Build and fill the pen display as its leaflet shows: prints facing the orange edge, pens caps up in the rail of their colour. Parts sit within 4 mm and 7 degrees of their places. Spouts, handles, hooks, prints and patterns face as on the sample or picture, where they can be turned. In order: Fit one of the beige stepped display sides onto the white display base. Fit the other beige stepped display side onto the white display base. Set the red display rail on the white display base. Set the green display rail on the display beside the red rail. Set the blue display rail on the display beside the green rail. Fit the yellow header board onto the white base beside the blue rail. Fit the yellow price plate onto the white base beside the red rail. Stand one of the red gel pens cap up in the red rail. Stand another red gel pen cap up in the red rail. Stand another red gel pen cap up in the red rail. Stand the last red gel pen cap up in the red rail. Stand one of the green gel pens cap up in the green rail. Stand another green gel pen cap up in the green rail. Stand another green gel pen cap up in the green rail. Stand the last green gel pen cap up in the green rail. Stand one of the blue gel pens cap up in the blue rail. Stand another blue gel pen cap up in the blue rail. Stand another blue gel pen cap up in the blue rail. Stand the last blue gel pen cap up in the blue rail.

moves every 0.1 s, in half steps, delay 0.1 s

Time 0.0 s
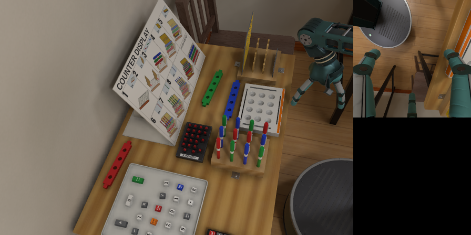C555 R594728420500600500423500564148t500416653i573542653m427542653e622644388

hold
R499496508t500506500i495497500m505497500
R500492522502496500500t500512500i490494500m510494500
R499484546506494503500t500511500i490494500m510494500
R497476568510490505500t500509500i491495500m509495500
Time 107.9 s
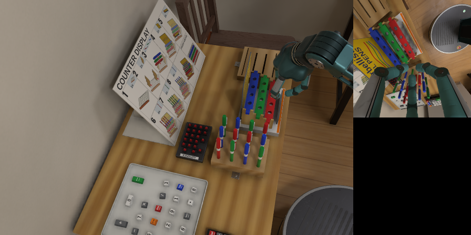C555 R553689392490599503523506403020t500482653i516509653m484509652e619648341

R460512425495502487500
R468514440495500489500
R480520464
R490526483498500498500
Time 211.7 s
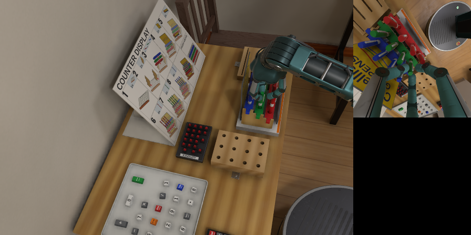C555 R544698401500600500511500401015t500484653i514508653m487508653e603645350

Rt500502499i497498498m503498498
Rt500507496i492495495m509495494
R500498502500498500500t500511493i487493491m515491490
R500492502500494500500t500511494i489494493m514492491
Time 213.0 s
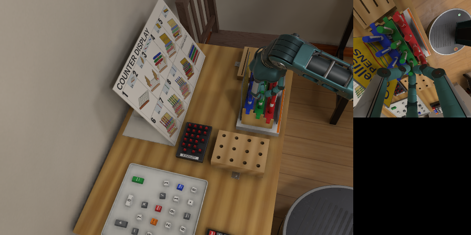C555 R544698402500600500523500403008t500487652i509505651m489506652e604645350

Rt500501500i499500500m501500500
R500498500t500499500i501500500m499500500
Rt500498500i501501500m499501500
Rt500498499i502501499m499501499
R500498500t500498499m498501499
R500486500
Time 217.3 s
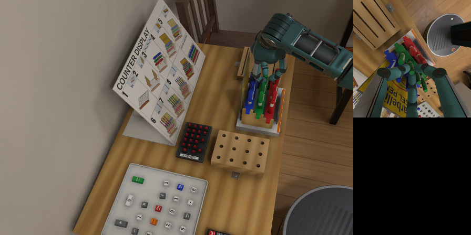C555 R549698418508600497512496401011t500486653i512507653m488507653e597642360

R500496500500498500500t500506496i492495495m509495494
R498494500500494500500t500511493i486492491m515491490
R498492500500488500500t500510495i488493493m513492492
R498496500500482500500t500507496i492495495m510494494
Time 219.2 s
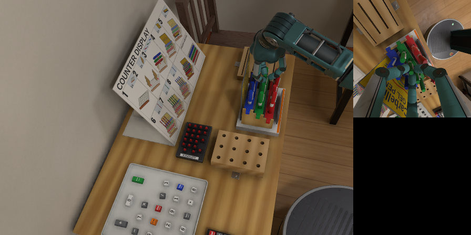C555 R549697418508600498523496403013t500484652i512507651m487507652e598642359

R501462492i502501500m499501500
R500460478m498501500
R501464450t500499500i503501501
R504468424t500499501
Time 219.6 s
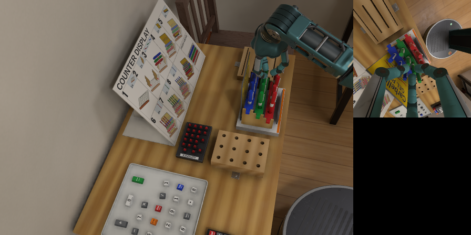C555 R549689415508600498523496403015t500484652i513508651m486508652e598642358

R504468404
R505466398
R505466396
R505466398
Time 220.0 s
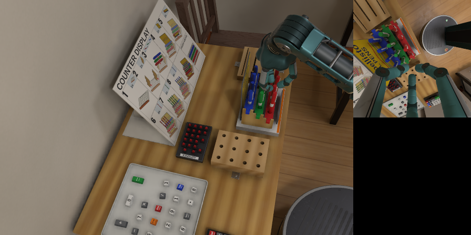C555 R549682393508600498523497403017t500483653i514508652m485508652e604645348

R502468402
R502470410
R502478428
R501484452
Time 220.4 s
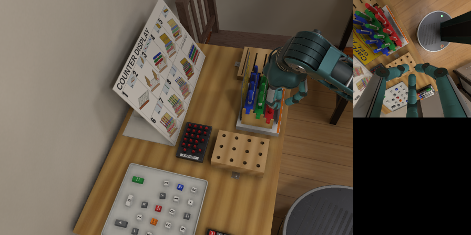C555 R550676376508600498523497403017t500483653i514508652m485508652e606646344

R501492476
hold
hold
hold
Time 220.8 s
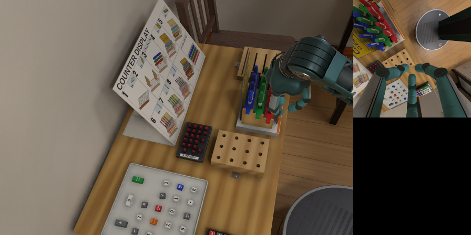C555 R550675371508600498523496403017t500483653i514508652m485508652e607646343

hold
hold
R502506514
R505512533500502502500
R510522557500504502500
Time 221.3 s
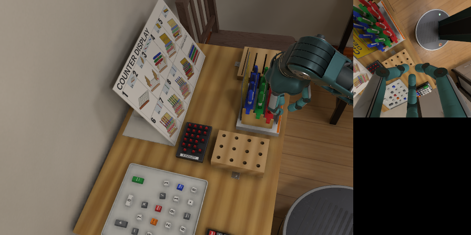C555 R550675372508600498523496403017t500483653i514508652m485508652e607646343

R514530578502504504500
R516534592503504506500
R518536598503504506500
R517538600504504504500
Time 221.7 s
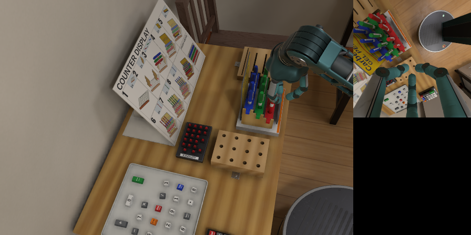C555 R552681387505600498520497402017t500483653i514508652m485508652e609646345

R517538600504506504500
R516534596503506506500
R513532586503504506500
R510534557
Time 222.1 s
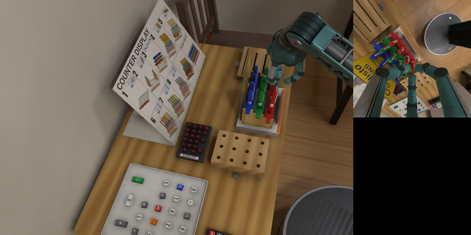C555 R557689409501600499516499401017t500483653i514508652m485508652e607646351

R505536531
R501532510
R500526502
R500518500
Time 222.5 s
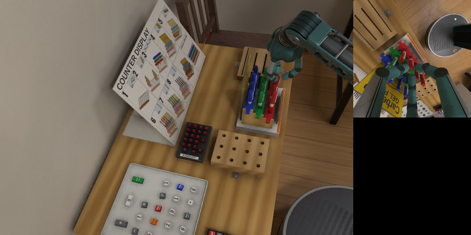C555 R558696415500600499516499401017t500483653i514508652m485508652e607645353

R500514500
R500508500
hold
hold
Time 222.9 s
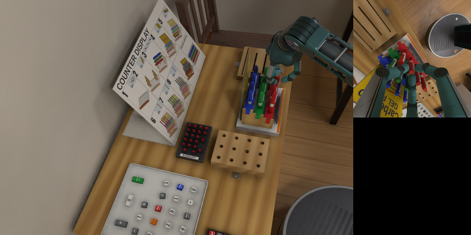C555 R558699415500600500516500401017t500483653i514508652m485508652e608646352

hold
Rt500506500i496498500m504498500
R500502500
Ri496498500m504498500
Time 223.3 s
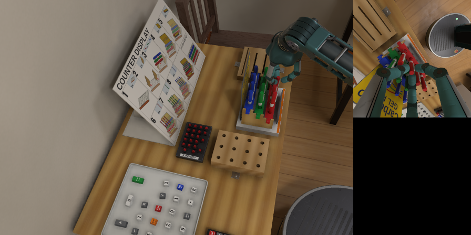C555 R558699415500600500516500401013t500486653i513507652m487508652e608646352

Rt500503498i497498498m503498498
Rt500507496i491495495m509495495
R500500500t500512493i485492491m515492491
R498496500t500513493i484491490m516491490
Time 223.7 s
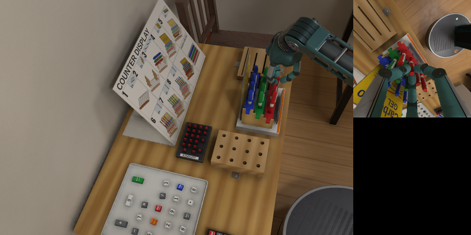C555 R558699415500600500516500401009t500488652i511507652m488507652e608646352

R498492500500498502500
R496492502500490502500
R496496502500484500500t500510495i488493493m513493493
R496500500500488500500t500508496i491495495m510494494
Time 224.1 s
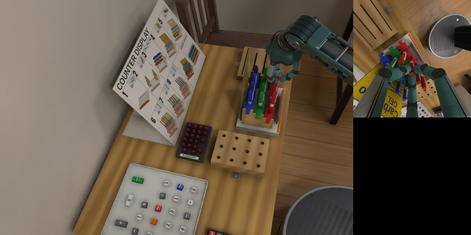C555 R557698415500600500522500402008t500488652i511506652m488507652e608646352

R498506500
hold
hold
hold
